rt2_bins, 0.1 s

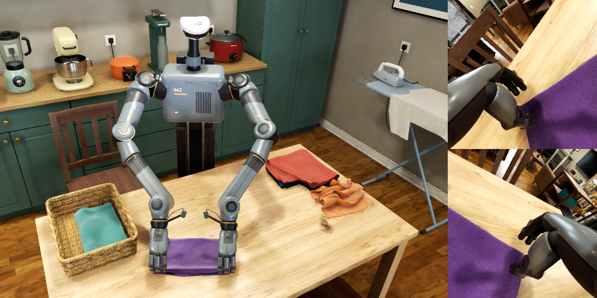R 719 -81 806, 1 -1 -100, 100 -1 1, 50, tips 17 14 124, 27 80 125, 6 80 125, -16 80 121. L 718 147 802, 1 0 -100, -100 1 -1, 50, tips 17 -14 124, 27 -80 125, 6 -80 124, -16 -80 121. Base. Camera 1690 103 1915, -85 3 -53, 1 100 3

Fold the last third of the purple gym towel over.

0 129 128 129 128 128 128 121 128 128 128 128 128 128 128 128 128 128 128 128 129 128 129 128 128 128 122 128 128 128 128 128 128 128 128 128 128 128 128 128 128 128
